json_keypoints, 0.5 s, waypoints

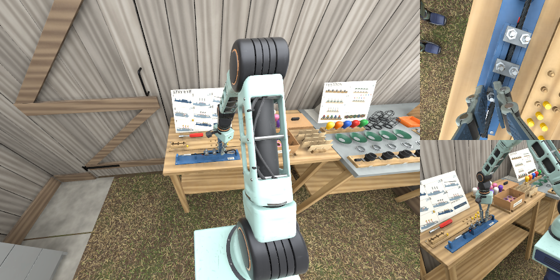R 512 -2 79, 0 0 -100, 85 52 0, 13. Base. Camera -1 126 725, 68 -8 -73, -12 -99 0
{"arm": {"points": [511.1, -1.8, 199.5, 497.7, -10.3, 79.4, 525.4, 6.6, 79.5]}, "base": [0.0, 0.0, 0.000]}

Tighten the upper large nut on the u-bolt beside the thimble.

{"arm": {"points": [506.5, -8.2, 199.6, 504.4, -31.3, 79.5, 510.6, 15.8, 79.7]}}
